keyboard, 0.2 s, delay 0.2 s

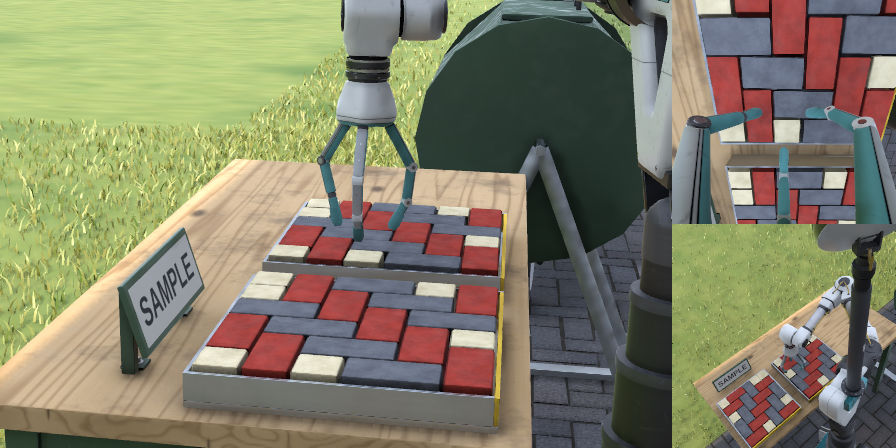R 46 433 1505, 0 100 -1, 78 0 -63, 76, tips 0 -45 199, 38 22 200, -38 22 200. Base. Camera 518, 0 28 96, 100 -2 0

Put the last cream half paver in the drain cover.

> d2 r29 w33 z29
